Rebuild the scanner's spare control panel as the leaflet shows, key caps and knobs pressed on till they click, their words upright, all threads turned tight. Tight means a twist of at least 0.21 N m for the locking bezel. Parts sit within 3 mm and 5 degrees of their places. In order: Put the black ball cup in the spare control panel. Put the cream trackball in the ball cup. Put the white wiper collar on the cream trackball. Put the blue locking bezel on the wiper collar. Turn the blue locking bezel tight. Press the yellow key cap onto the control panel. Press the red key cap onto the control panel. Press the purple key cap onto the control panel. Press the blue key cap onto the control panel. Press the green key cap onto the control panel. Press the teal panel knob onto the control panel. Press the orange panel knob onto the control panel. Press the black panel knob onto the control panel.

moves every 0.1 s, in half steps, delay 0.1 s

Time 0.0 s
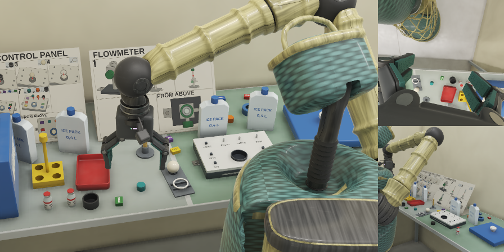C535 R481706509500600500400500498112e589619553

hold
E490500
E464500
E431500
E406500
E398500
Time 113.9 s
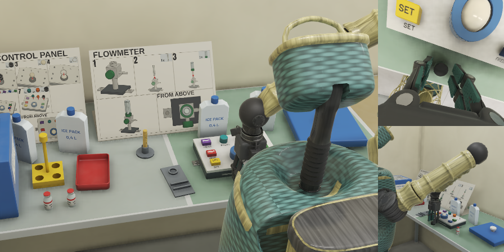C535 R559773576500600499596500528048e650638587

R498508500
hold
hold
R500498500500500500475
hold
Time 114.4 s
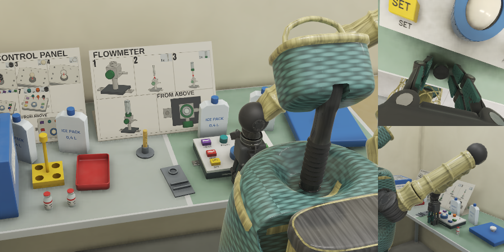C535 R559774576500600500596500528048e649638587

R500500500
hold
hold
hold
R500474502
R502444509
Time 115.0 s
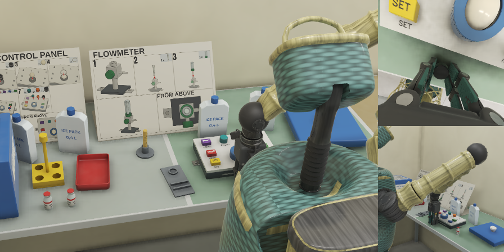C535 R559774576500600500596500528031e650637586

R510420533
R517414563
R523422595
R527440614
R529460625
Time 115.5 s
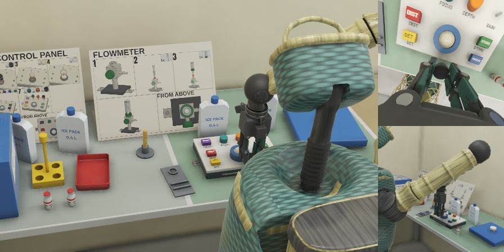C535 R563754592500600500596500528031e667636579

R532478629
R533500627
R528520618
R521536584
R512542550
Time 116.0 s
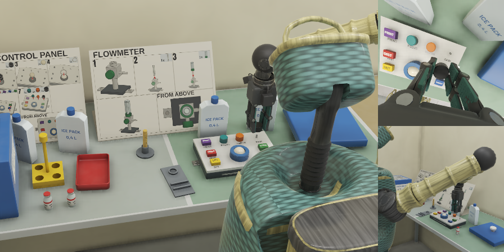C535 R571752624500600499596500528031e672644583

R504528521
hold
R500500500
hold
R500502500
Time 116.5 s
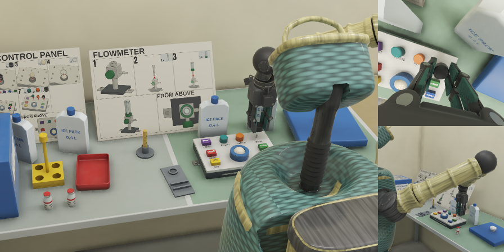C535 R572757628500600500596500528031e671646585

R500510500
R500518500
R500524500
R498524500e500516510
R498520500e500514510
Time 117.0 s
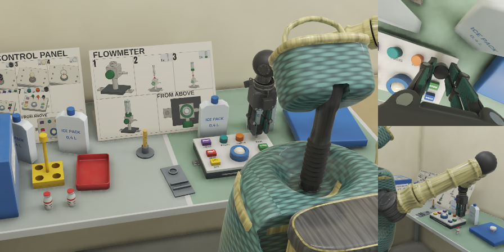C535 R572761628500600500596500528031e670648587

R500516500
R500514500
R500516500
R500516500
R500512500
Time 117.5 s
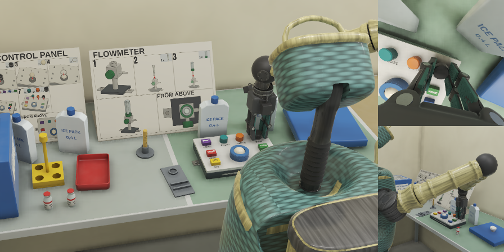C535 R572766628500600500596500528031e670650588

R500506500
R500502500
R500498500
R500494500
hold
hold
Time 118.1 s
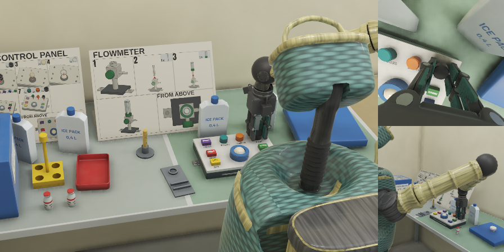C535 R572766628500600500596500528031e670650588

R500498500
hold
hold
hold
R500500500
hold
hold
hold
R500500500500500500511
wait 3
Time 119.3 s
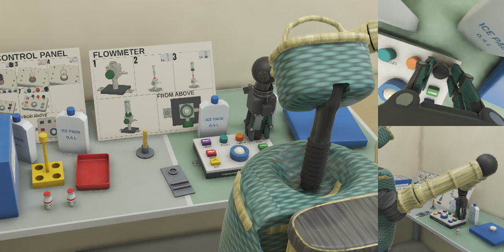C535 R572766628500600500596500528042e670650588

R498492498
R498464498
R499430494500500500524
R502400482
R500388471500500500528
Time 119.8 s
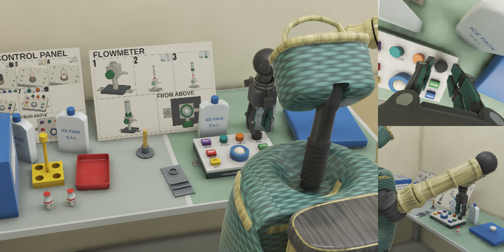C535 R572752627500600500596500528054e673644583

R500406469
R499434477
R498466489
hold
hold
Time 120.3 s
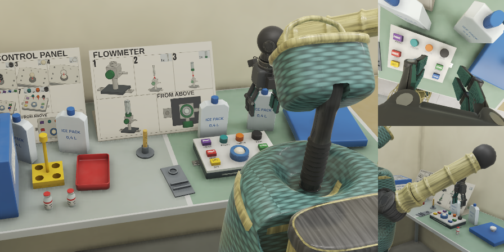C535 R572737622500600500596500528070e676638577

R500500500
hold
hold
hold
hold
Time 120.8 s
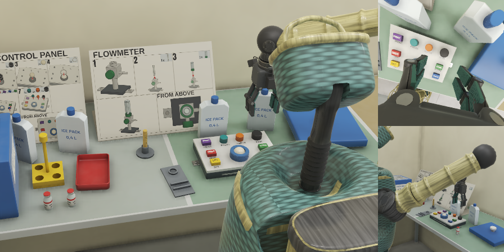C535 R572737622500600500596500528070e676638577

hold
hold
hold
hold
hold
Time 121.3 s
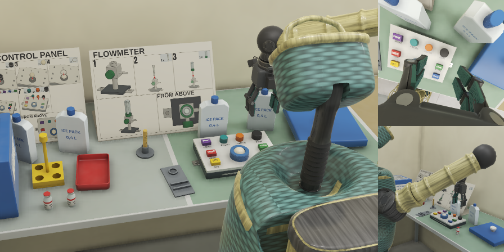C535 R572737622500600500596500528070e676638577

done
